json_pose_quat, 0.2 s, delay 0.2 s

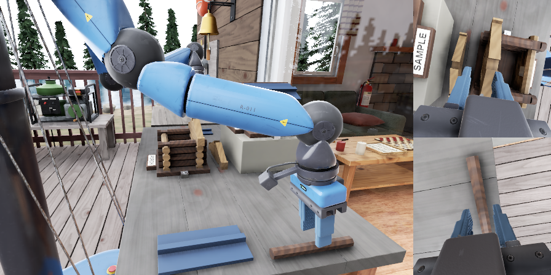R 607 -396 50, 17 0 -99, 0 -100 0, 36. L 467 119 201, 1 -46 -89, -100 -1 -1, 37. Base. Camera 314 -715 362, 20 93 -31, 98 -21 2
{"right": {"position": [0.607, -0.396, 0.050], "rotation": [0.002, 0.996, 0.001, 0.087], "gripper": 0.036}, "left": {"position": [0.467, 0.119, 0.201], "rotation": [0.164, 0.688, -0.685, 0.172], "gripper": 0.037}, "base": [0.000, 0.000, 0.000]}

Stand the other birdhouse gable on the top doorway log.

{"right": {"position": [0.608, -0.396, 0.050], "rotation": [0.003, 0.996, 0.001, 0.087]}, "left": {"position": [0.525, 0.104, 0.138], "rotation": [0.072, 0.699, -0.701, 0.121]}}
